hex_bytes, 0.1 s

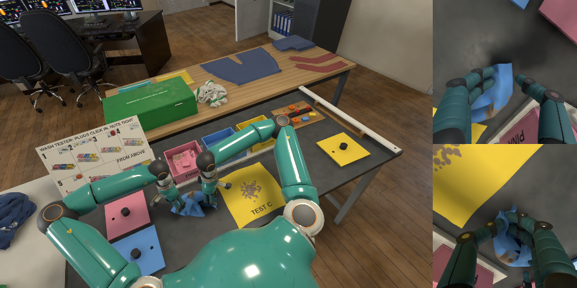R -83 799 474, 0 100 -1, -27 -1 -96, 1, tips 0 -9 143, 12 9 145, -12 9 145. L -246 808 456, 0 100 -1, -80 0 60, 35, tips 0 27 145, 12 -25 147, -12 -26 146. Base. Camera 850, -6 71 70, 100 9 0

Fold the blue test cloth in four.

800800800800800800FFF8008008008008008008008008008017FB8288228007D5B85800800800800800800800800800800800800
